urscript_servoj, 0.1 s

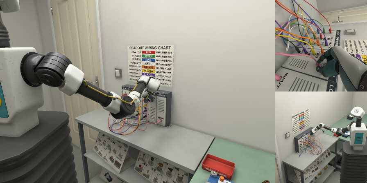R joints 34 37 71 59 -60 -89, 626 -492 197, 59 -35 -73, 52 86 0, 1, tips 16 36 125, 22 58 126, 7 45 63, -10 43 56, -22 42 51. Torso joints 421. Base. Camera -531 -563 595, 95 14 -28, 14 -99 -2
servoj([0.5936, 0.6480, 1.2346, 1.0235, -1.0431, -1.5573])
rq_move(253)
set_thumb([0.016, 0.036, 0.125])
set_index([0.022, 0.058, 0.126])
set_middle([0.007, 0.045, 0.063])
set_ring([-0.010, 0.043, 0.056])
set_little([-0.022, 0.042, 0.051])
set_torso([0.421])
set_base([0.000, 0.000, 0.0000])

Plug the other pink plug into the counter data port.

servoj([0.5848, 0.6495, 1.2456, 1.0238, -1.0454, -1.5489])
rq_move(255)
set_thumb([0.016, 0.040, 0.124])
set_index([0.017, 0.053, 0.124])
set_middle([0.006, 0.045, 0.063])
set_little([-0.021, 0.041, 0.051])
set_base([0.000, 0.000, 0.0002])
